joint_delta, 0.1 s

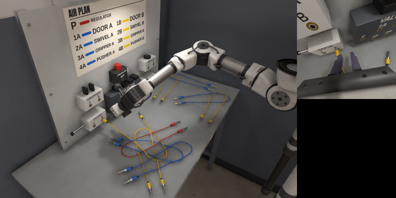R joints 14 99 -107 91 -123 70 93, 868 256 940, 64 -5 -76, -8 -100 0, 25. Torso joints 679. Base. Camera 288 804 1576, 47 -67 -57, -82 -57 0

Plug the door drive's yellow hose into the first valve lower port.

R549511500572499562585500 B500500500
